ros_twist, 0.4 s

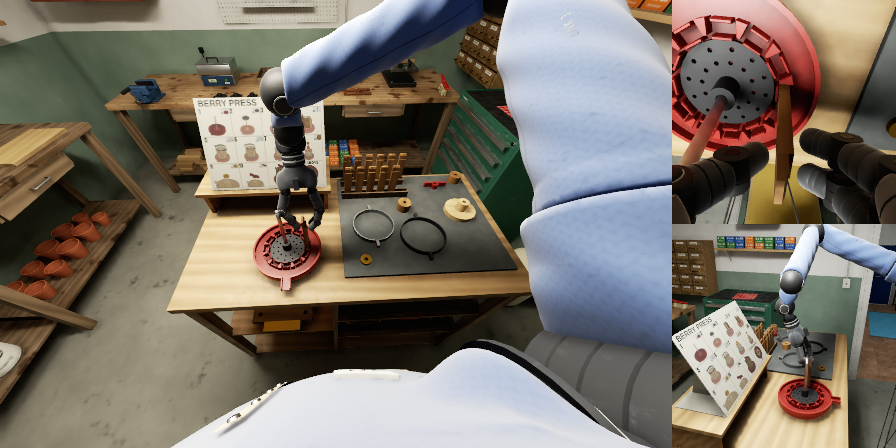R 582 -1 1018, -37 -1 -93, -6 -100 3, 22, tips 0 -23 177, 15 21 178, -15 22 178. Base. Head -10 50. Camera 133 -18 1539, 63 -11 -77, -18 -98 0

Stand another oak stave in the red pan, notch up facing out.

twist: {linear: {x: 0.001, y: 0.000, z: 0.037}, angular: {x: 0.00, y: 0.00, z: 0.00}}
gripper: {position: 0.023}
thumb: {thumb_x: 0.000, thumb_y: 0.000, thumb_z: 0.000}
index: {index_x: 0.000, index_y: 0.000, index_z: 0.000}
middle: {middle_x: 0.000, middle_y: 0.000, middle_z: 0.000}
cmd_vel: {linear: {x: 0.000, y: 0.000}, angular: {z: 0.000}}
head: {pan: 0.00, tilt: 0.00}
